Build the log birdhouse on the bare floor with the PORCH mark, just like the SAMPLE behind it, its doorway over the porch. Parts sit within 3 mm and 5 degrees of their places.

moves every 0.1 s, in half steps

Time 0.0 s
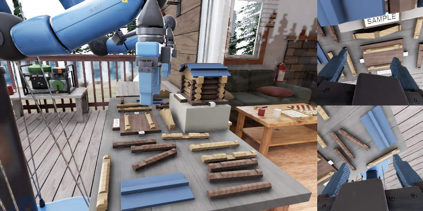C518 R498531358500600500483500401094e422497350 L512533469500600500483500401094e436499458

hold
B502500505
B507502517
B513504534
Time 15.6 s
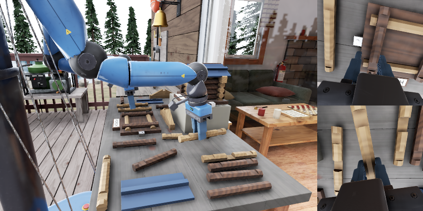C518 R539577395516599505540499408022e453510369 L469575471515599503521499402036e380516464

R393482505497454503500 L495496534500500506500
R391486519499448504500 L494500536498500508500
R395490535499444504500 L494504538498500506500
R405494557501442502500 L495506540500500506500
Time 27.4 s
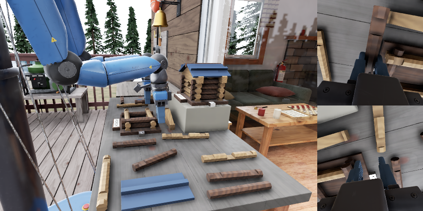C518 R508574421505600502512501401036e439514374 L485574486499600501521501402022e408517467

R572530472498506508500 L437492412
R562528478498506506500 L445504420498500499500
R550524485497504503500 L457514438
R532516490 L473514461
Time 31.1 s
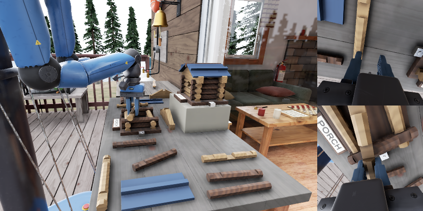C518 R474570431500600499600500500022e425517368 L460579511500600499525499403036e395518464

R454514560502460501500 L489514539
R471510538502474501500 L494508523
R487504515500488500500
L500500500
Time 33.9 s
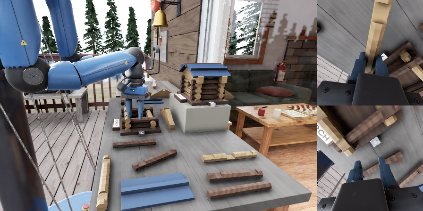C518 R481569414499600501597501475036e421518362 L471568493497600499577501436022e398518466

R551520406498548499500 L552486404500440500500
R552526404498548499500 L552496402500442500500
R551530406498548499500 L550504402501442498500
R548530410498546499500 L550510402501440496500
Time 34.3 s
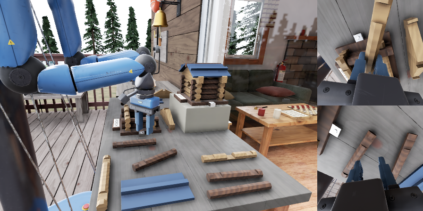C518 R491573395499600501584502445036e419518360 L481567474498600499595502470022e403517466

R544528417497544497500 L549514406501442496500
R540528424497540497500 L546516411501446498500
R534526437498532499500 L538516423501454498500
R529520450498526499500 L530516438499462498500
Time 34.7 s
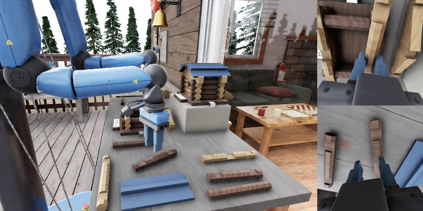C518 R499580379499600501564501423036e422518360 L491570455499600501600501510022e412516463

R519512468498516499500 L519512462499476498500
L508504486
R501500498499502498500
hold
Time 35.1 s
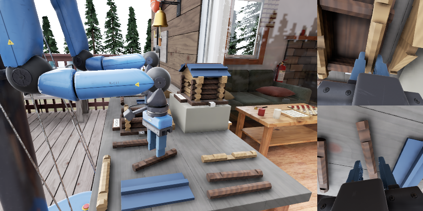C518 R502581375500600500558500418036e423518360 L493572450500600500598500520022e414516462

R499500502500500500500
R500500500
R500502500 L501502498
R500514500 L501508498501498498500
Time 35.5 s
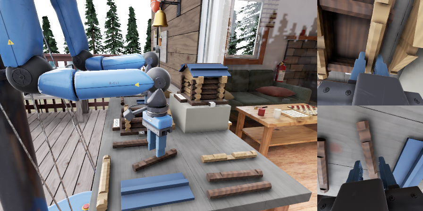C518 R502582375500600500558500418036e423518360 L493572450500600500598500520022e414516462

R499526502 L501514498
R499530502 L500516500
R500530500 L500516500
R500524500 L500514500
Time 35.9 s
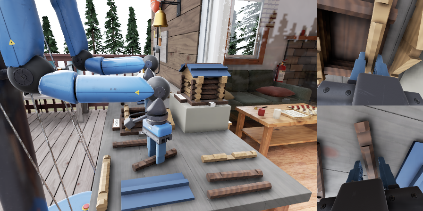C518 R502589375500600500558500418036e424518360 L493576450501600500598499521022e414516462

R500518500 L500510500
L500506500
hold
hold
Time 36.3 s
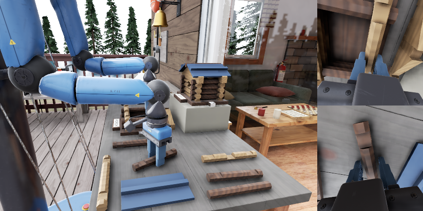C518 R502590375500600500558500418036e424518360 L493577450501600500598499521022e414516462

R500500500500500500464 L498502499500500500514
hold
hold
hold
hold
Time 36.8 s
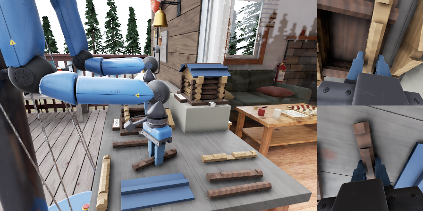C518 R502590375500600500558500418022e424518360 L493577450501600500598499521036e414516462

hold
R500494500 L500494500
R500474500 L500474500
R496456505 L499458504
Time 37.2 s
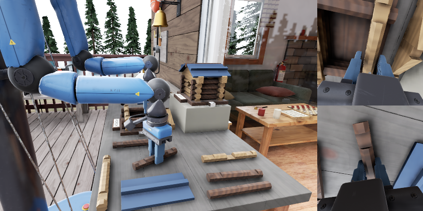C518 R502588375500600500558500418022e424518360 L493575450501600500598499521036e414516462

R489446530500506500500 L495458517500504500500
R480446559500512500500 L491466533500506500500
R471448581500516500500 L487472548500508500500
R468452593499518502500 L484478558500510500500
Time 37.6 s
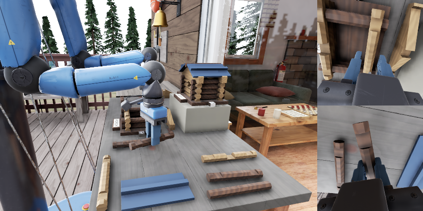C518 R498576386501600500551499414022e422518360 L491567456501600500599499517036e411516463

R469460597499520502500 L480484565499512502500
R468466601499522502500 L479488569501514502500
R467472603502524501500 L480490571502514501500
R467478603502522501500 L479492569502512501500
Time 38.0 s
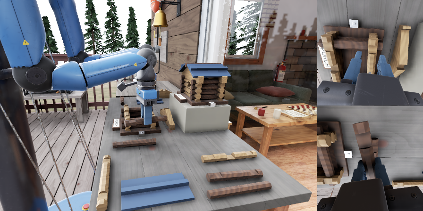C518 R491568408500600499536499407022e425517364 L487564471501600500600499507036e408517466

R467490603502520501500 L480496565500512500500
R468500599502518501500 L484498558500510500500
R475510582502516501500 L487498548502508501500
R483514560502510501500 L488498536501506502500
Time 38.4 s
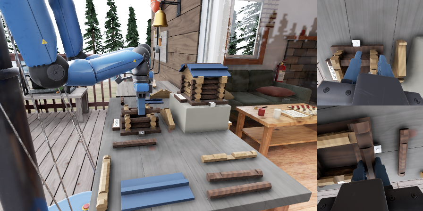C518 R484568429500600499523499403022e429516371 L483563484501600500600499499036e406517467

R491510531502506501500 L493500519
R498502508502502501500 L498500506500502500500
hold
L501498498
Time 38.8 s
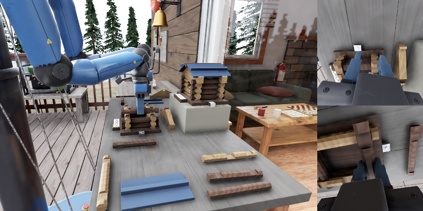C518 R483569433500600500521500402022e430516373 L482563487500600499600500497036e406517467

hold
hold
R499506502
R500514500
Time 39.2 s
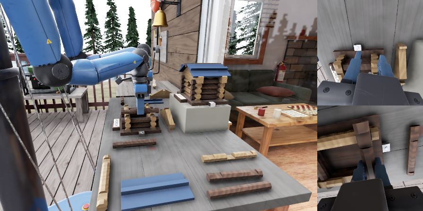C518 R483569433500600500521500402022e430516373 L482563487500600500600500497036e406517467

R500516500
R500516500
R500514500
R498512499500500500514
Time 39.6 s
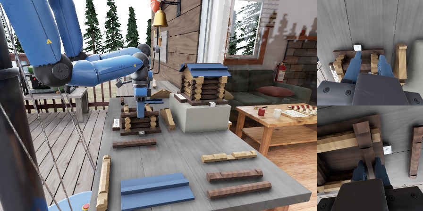C518 R483573433500600500521500402022e430516373 L482563486500600500600500497036e406517467

R498508499
R500504500
hold
hold
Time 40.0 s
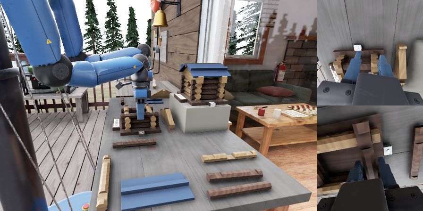C518 R483575433500600500521500402036e430516372 L482563486500600500600500497036e406517467

R500484500 L500496485500506500500
R500464500 L501492461498514499500
R521460485504500499500 L501490436496524499500
R551472458508500500500 L501490415496532499500
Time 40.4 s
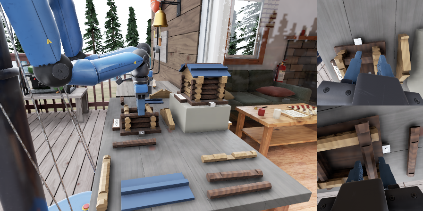C518 R483570433500600501521500402036e430516372 L483562481500600499599500490036e405517466

R573488437507502498500 L503492401496538499500
R584504430504502495500 L505494393498542499500
R588514429500500494500 L504496389498544499500
R591518434498500491500 L504500389498548499500
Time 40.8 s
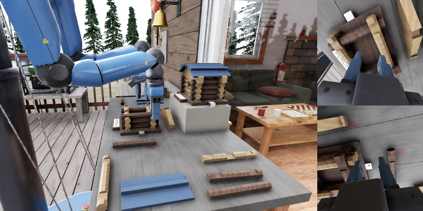C518 R500568419502600505520504402036e434516370 L483561459500600497592499461036e405517464

R593518435499502489500 L504504389500550500500
R591520434499502489500 L504508389500550500500
R591522434499500489500 L504516389498550499500
R593520435499500489500 L503524391501550498500
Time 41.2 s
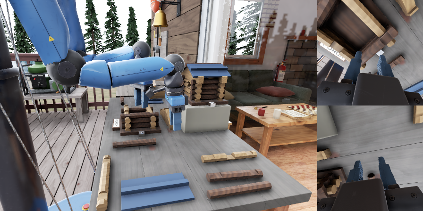C518 R522573403509599505520503402036e443514369 L484563431499600498568499427036e410516460

R595518435499502489500 L502532397501548498500
R596518438499502489500 L500542404500544500500
R592518438498500491500 L498550418500540500500
R589518440498500491500 L499552429501536498500
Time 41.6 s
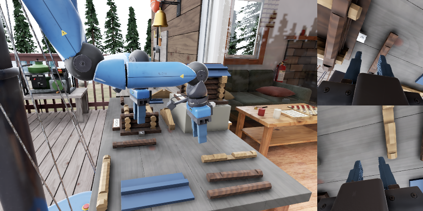C518 R543578389516599504519501402036e456509368 L484572410499600500539500408036e416515452

R579516447500502492500 L497550443501530498500
R564512458500500494500 L498542456500524500500
R540506474499500496500 L499528473498516499500
R517502490 L499510489
